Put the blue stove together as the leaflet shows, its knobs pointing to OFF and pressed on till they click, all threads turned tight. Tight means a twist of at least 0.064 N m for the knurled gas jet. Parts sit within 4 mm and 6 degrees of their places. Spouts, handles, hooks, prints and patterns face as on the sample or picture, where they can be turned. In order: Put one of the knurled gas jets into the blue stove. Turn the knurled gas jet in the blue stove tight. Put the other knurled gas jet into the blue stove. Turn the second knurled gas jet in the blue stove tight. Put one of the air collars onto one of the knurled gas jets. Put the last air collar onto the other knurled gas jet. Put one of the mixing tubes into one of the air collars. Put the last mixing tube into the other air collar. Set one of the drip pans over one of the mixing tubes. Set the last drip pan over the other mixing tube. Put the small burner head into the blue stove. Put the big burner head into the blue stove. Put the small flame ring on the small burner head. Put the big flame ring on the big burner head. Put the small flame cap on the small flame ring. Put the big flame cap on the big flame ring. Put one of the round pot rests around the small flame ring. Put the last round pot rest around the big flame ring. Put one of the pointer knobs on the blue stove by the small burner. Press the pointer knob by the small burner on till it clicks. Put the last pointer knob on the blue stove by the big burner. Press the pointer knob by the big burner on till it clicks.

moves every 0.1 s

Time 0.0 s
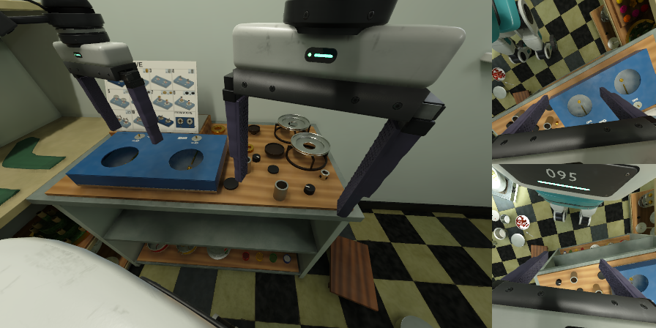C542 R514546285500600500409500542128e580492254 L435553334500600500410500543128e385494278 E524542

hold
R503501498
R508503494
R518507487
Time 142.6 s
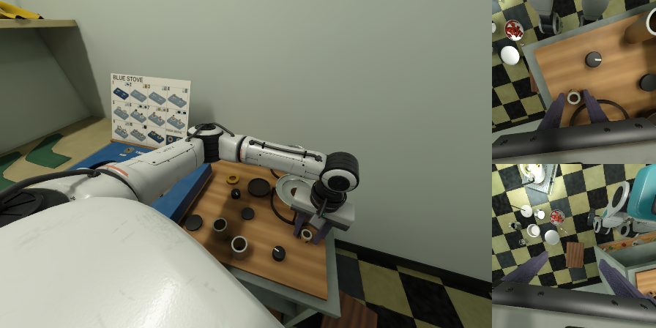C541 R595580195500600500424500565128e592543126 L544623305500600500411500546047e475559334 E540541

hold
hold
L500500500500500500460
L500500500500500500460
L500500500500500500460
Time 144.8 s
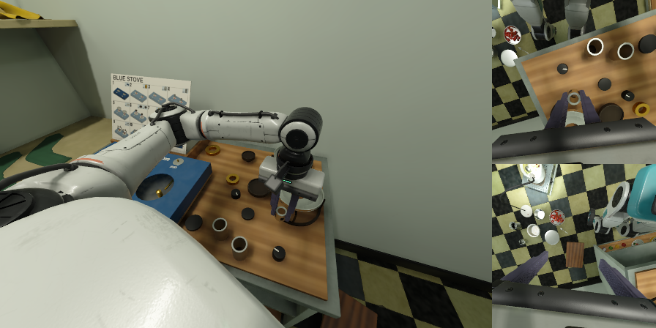C541 R595581195500600500424500565128e592544126 L521603313501600500412501547029e455550340 E540541

L448497515500501501500
L448497516
L448498515499501501500
L448498515
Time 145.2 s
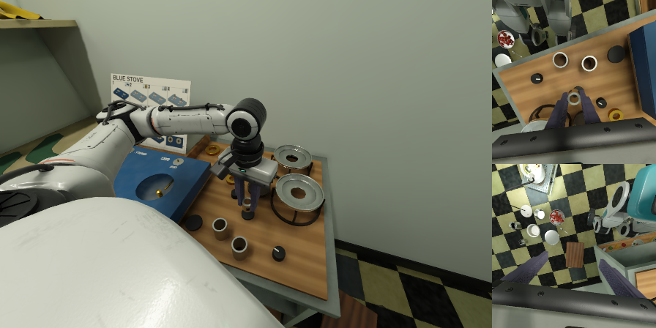C541 R595581195500600500424500565128e592544126 L498602320501600500413501549029e429547338 E540541

L449497516500501501500
L449497516
L449497515500501501500
L449497515
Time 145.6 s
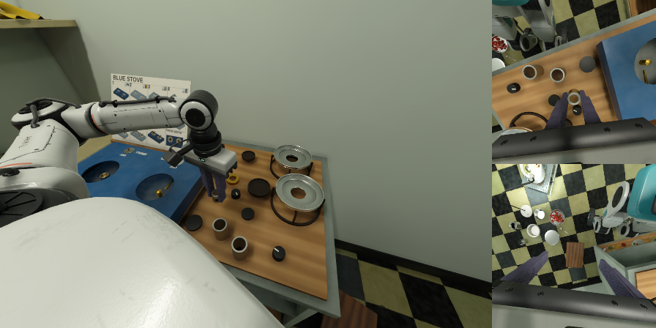C541 R595581195500600500424500565128e592544126 L475601327500600500413500550029e403542325 E540541

L448497516500501501500
L448497516
L449497515e467487456
L449497515500501500500
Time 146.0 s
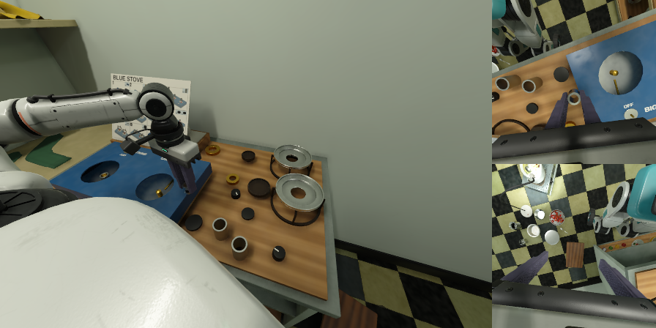C541 R595580195500600500424500565128e592543126 L452599334501600500414501551029e385534306 E540541

L449498516
L448501516500501501500
L450504515e488494469
L456511513501501501500e492497476
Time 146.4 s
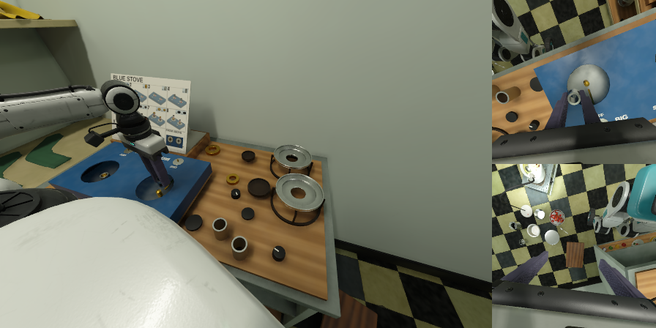C541 R595580195500600500424500565128e592544126 L430600341501600500414501552029e377530289 E540541

L464517511
L479518507
L493515503
L499510500
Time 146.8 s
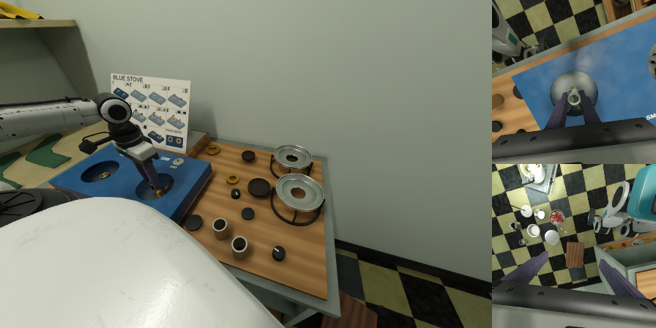C541 R595580195500600500424500565128e592543126 L422607344500600500415500552029e376529285 E540541

L500506499
hold
hold
hold
L500502501500502500500
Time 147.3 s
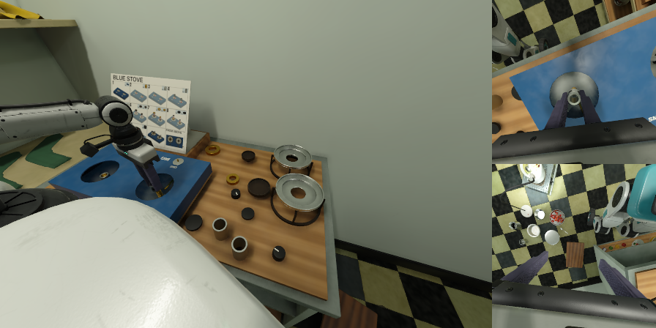C541 R595580195500600500424500565128e592543126 L422609343500600500415500552029e376529285 E540541

L500505501500503500500
L500507500
L500508500
L500512500
